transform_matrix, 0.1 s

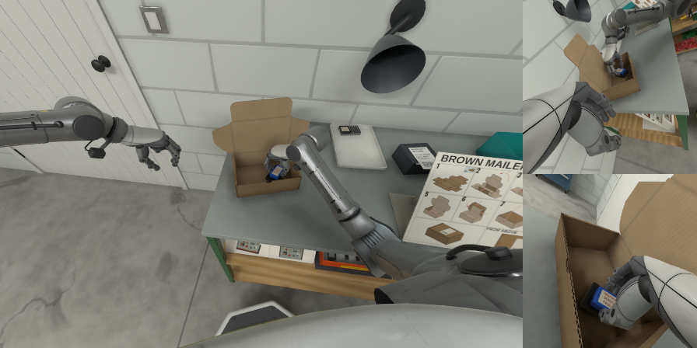R 621 -193 814, 1 0 -100, 73 69 0, 30, tips 15 27 134, 26 73 135, 7 74 135, -11 47 60. L 609 177 964, 0 0 -100, -29 96 0, 34, tips 14 -25 134, 25 -76 136, 7 -76 135, -11 -43 72. Base. Head -13 51. Camera 130 -16 1442, 61 -14 -78, -23 -97 0
right matrix: -0.686 0.727 0.006 0.621 0.727 0.686 -0.002 -0.193 -0.005 0.003 -1.000 0.814; gripper: 0.030; thumb: 0.015 0.027 0.134; index: 0.026 0.073 0.135; middle: 0.007 0.074 0.135; ring: -0.011 0.047 0.060
left matrix: -0.958 -0.287 0.000 0.609 -0.287 0.958 -0.003 0.177 0.001 -0.003 -1.000 0.964; gripper: 0.034; thumb: 0.014 -0.025 0.134; index: 0.025 -0.076 0.136; middle: 0.007 -0.076 0.135; ring: -0.011 -0.043 0.072
base: 0.000 0.000 0.000
head: -0.228 0.890

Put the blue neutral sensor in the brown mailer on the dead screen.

right matrix: -0.686 0.728 0.005 0.621 0.727 0.686 -0.003 -0.193 -0.005 0.002 -1.000 0.814; gripper: 0.016; thumb: 0.014 0.033 0.133; index: 0.026 0.070 0.134; middle: 0.007 0.071 0.134
left thumb: 0.015 -0.025 0.134
